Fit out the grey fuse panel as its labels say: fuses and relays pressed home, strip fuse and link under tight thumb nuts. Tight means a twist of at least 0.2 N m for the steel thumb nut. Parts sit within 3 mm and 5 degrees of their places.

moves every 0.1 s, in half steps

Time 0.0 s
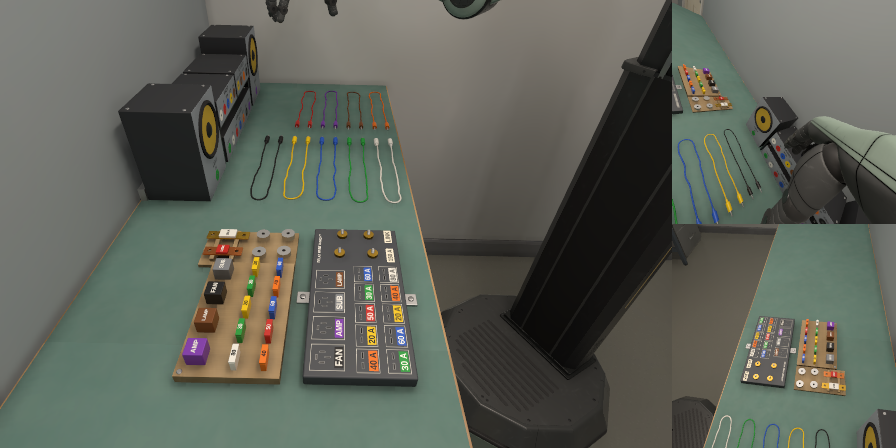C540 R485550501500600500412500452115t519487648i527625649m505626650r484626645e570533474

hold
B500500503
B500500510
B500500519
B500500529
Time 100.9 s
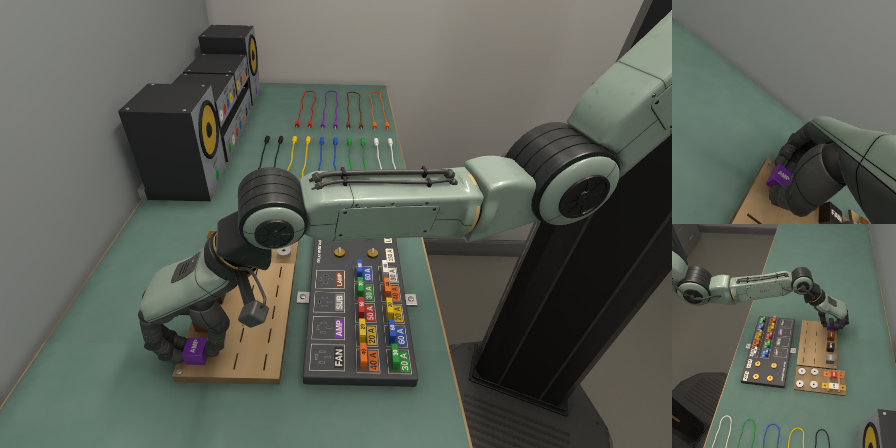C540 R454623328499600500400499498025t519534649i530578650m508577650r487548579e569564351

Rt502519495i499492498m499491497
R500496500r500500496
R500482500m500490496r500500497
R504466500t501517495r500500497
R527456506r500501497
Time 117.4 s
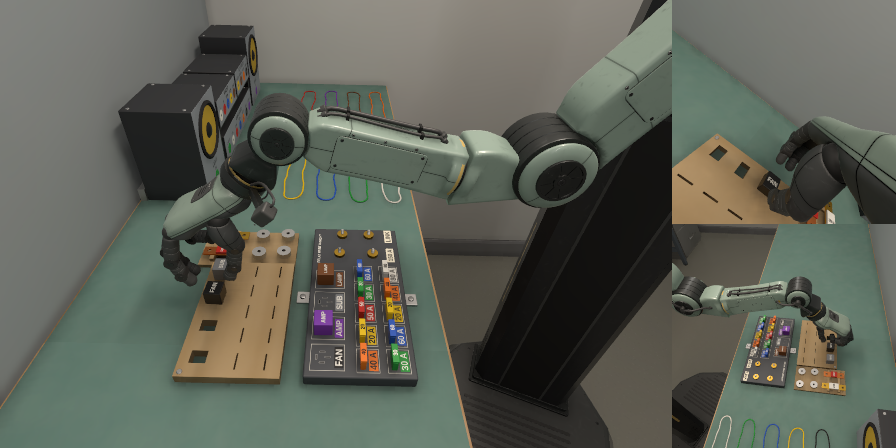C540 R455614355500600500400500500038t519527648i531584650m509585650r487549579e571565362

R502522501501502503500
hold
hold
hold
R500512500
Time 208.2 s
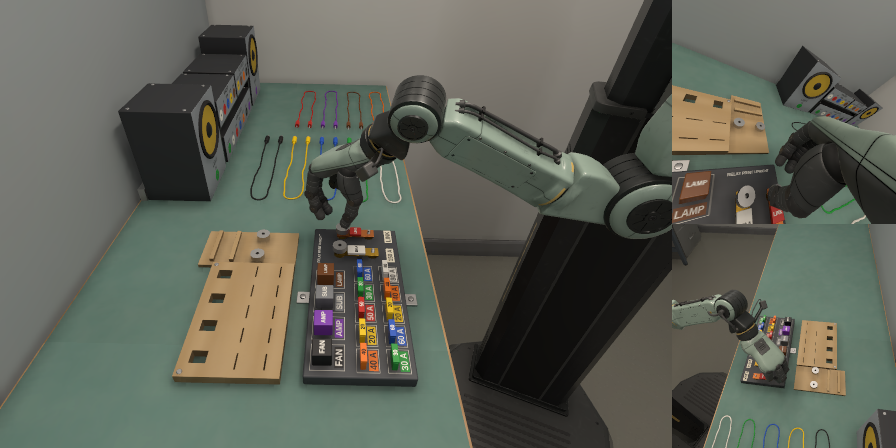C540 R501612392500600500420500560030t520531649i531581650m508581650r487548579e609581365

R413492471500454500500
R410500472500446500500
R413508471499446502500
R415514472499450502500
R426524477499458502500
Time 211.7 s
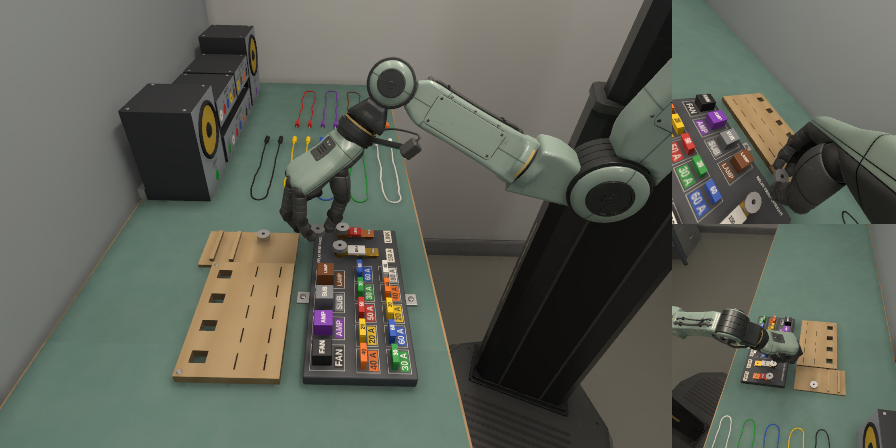C540 R499611381499600501408499460017t520537648i531573650m508574650r487550568e603579371

R606506500499454497500
R593516502499466497500
R575522501499478497500
R546528500
R519528499499496497500
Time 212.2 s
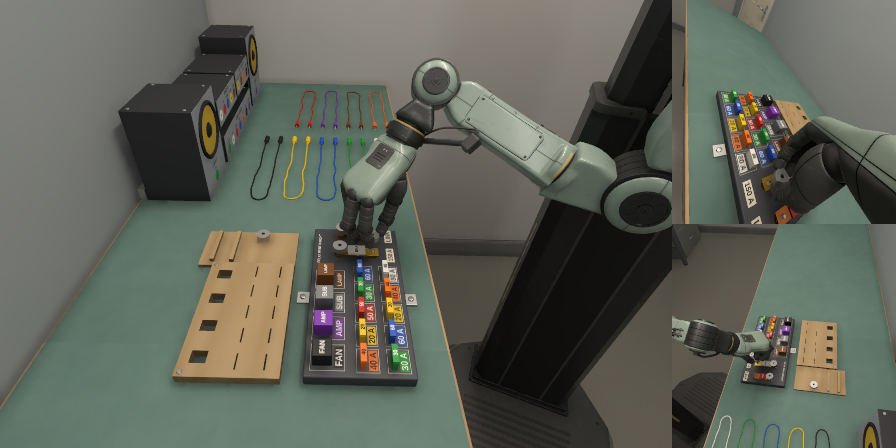C540 R521615381499600500422500437017t520537649i531573650m508574650r487552568e615582368

R504518500t501511497i499494498m500496498
Rt501509498i499495499
Ri499495498
R503500499m500496499
hold
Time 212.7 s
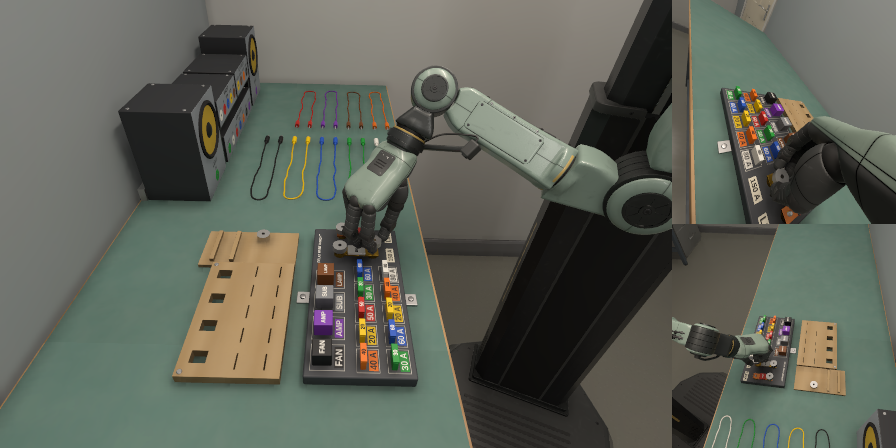C540 R521617381500600500423500436018t520537649i531573650m508574649r487552568e616582368

R499504497
R497508496
R499510497
R501508498500506500500
R500506500500528500500
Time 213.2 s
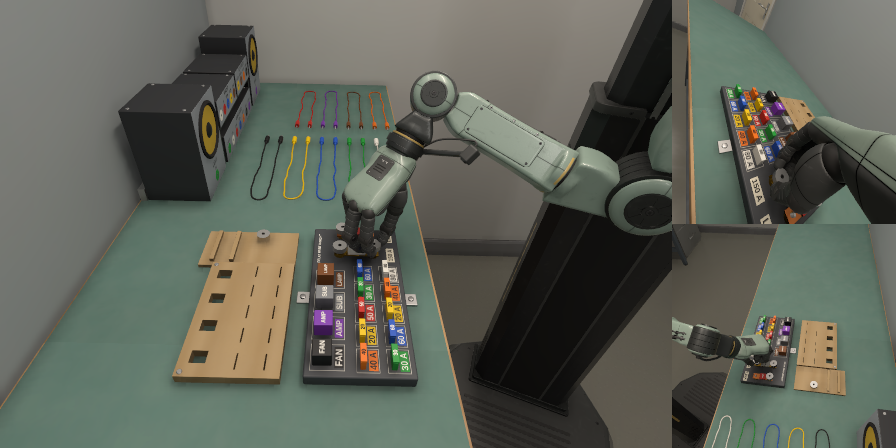C540 R521619381500600500422500438018t520537649i531573650m508575650r487552568e617582368

R500506500500552500500
R500504500500564500500t501511497m499496498
R500504500500564500500t501513496i499494498m499495498
R500504500500564500500
R500502500502562501500t502513497
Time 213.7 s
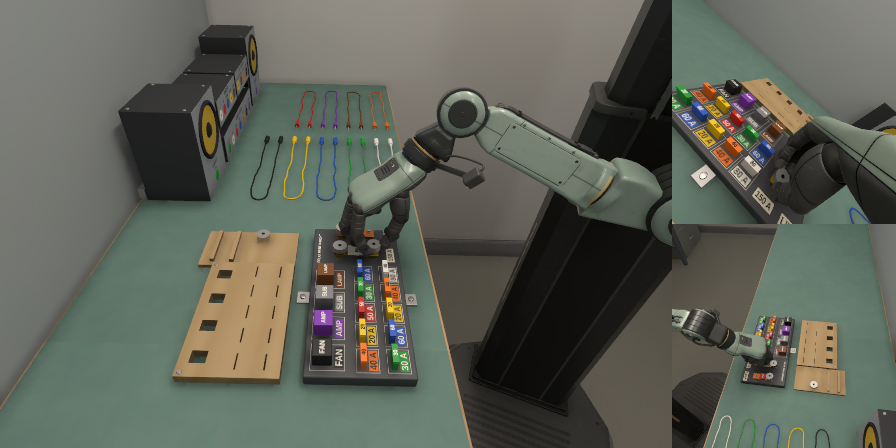C540 R521619380501600499401501488017t518537648i531572649m508574649r487552568e629583362

R499502502502560501500
R500502504502560501500t504512497
R499500506502560501500
R500498509503560499500
R501494510501562498500t503510497i498499500m500490497
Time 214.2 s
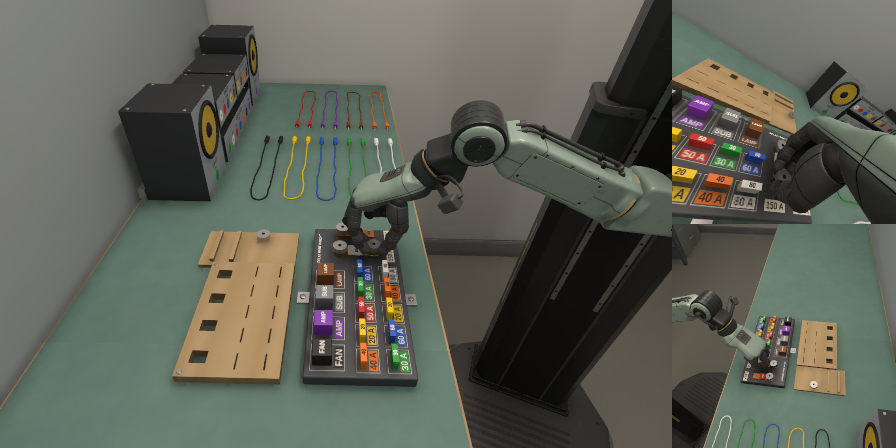C540 R521619380500600500409500541015t522539648i531570649m508576649r487552568e633582362

R501494507500560500500
R502494505502538501500t498510497i499496499m500492497
R503494504502514501500
Rt496511497
hold
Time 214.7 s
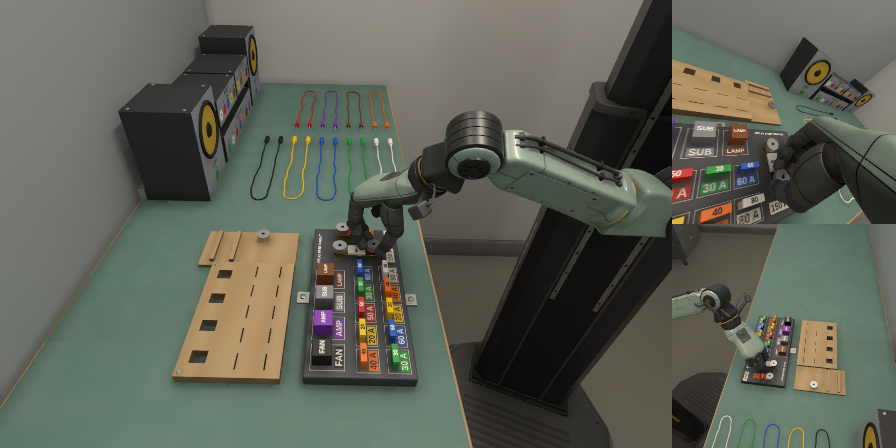C540 R521619380499600500424500565015t523538648i531571650m508575649r487552568e630583362

Rt496514496i498494498m500492497r500499500
R503498504t498526490i497489496m500486494r500499501
R504500505t499528489i497488495
R504500505t499510497i499496499m500494498
Rt500499500i501501500m499500500r500501499
Rt500498500m500501500
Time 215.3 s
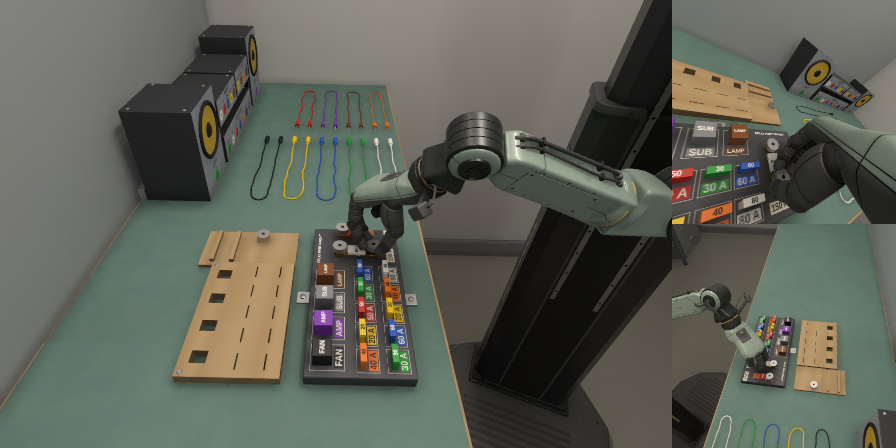C540 R521619380499600500424499565016t523538648i531571649m508575650r487551568e630582362

Ri500502500m500501500
Rt499499500m500501500
Rt499498500i500503500m500503500
Rt499496500i500503500
Ri500503500
